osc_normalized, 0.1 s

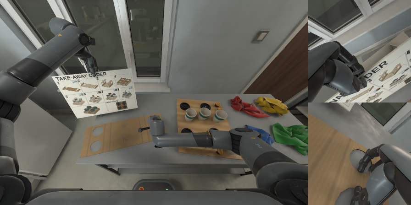R 479 8 0, 0 1 -100, 100 4 0, 16, tips 16 23 108, 26 67 109, 6 45 64, -14 43 56. L 644 344 318, -34 -6 -94, -92 -20 34, 0, tips 16 -38 123, 24 -53 124, 6 -52 125, -13 -52 121. Base. Head 0 49. Camera 129 1 653, 66 0 -75, 0 -100 0

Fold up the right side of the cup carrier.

[0.000, 0.000, 0.000, 0.000, 0.000, 0.000, 0.97, 0.000, 0.000, 0.000, 0.000, 0.000, 0.000, 0.000, 0.000, 0.000, 0.000, 0.000, 0.000, 0.000, 0.000, 0.000, 0.000, 0.000, 0.000, 1.00, 0.000, 0.000, 0.000, 0.000, 0.000, 0.000, 0.000, 0.000, 0.000, 0.000, 0.000, 0.000, 0.000, 0.000, 0.000, 0.000, 0.000]
